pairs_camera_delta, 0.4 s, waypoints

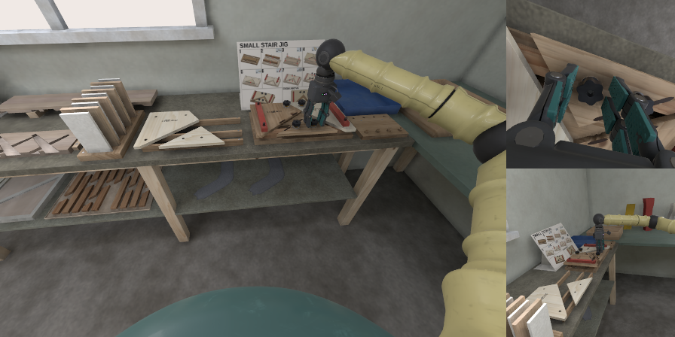R 241 -192 792, 0 71 71, -99 11 -11, 44. Base. Head -2 45. Camera 495, 0 -71 -71

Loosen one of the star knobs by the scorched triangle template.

position x=+0 y=+0 z=+1 rotation rx=+0.0 ry=+19.4 rz=+18.8 | base forward=+0 left=+0 turn_left=+0.0
